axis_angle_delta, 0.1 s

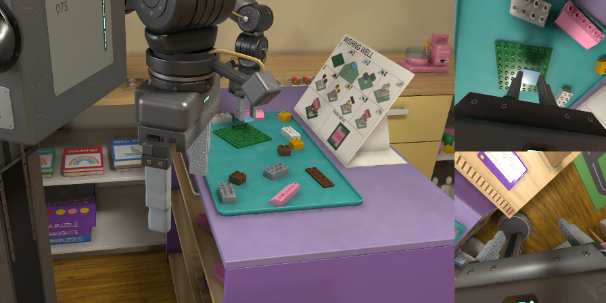R 451 -368 1150, 0 0 -100, 0 -100 0, 110. L 320 582 847, 1 1 -100, 72 69 1, 31. Base. Camera 610 -820 1437, -21 87 -45, 96 26 5

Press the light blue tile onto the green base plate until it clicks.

right position: 0.0 0.0 0.0
left position: -0.5 -1.9 -1.6; rotation: -0.08 0.02 1.00 6.0; gripper: 2.3
base: 0.0 0.0 0.0
